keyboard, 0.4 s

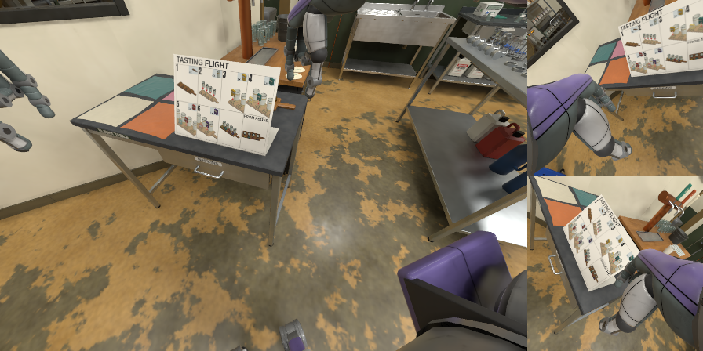R 64 129 329, 0 100 0, -34 0 94, 38, tips 15 10 124, 15 83 126, 7 44 74, -10 40 66. L -298 129 197, 0 100 0, 34 0 -94, 38, tips 15 -10 124, 15 -83 125, 6 -43 74, -10 -40 66. Base. Head -20 50. Camera 1327, 0 77 64, 100 0 0

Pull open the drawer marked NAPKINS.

L> x1 B 4 34 -3.1
